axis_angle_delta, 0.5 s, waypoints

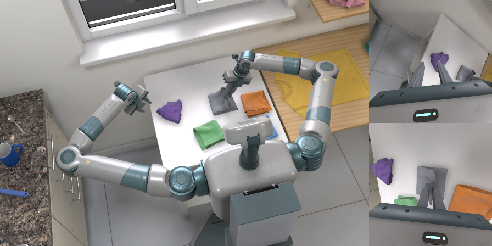R 614 -82 844, 1 37 -93, -4 -93 -37, 12. L 583 320 961, 34 -25 -91, 50 -77 40, 40. Base. Camera -530 254 2536, 52 -5 -85, -22 -97 -8

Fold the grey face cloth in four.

right position: 0.0 -0.5 -0.4; rotation: 0.95 -0.31 0.03 1.2; gripper: 0.9
left position: 0.0 0.0 0.0
base: 0.0 0.0 0.0
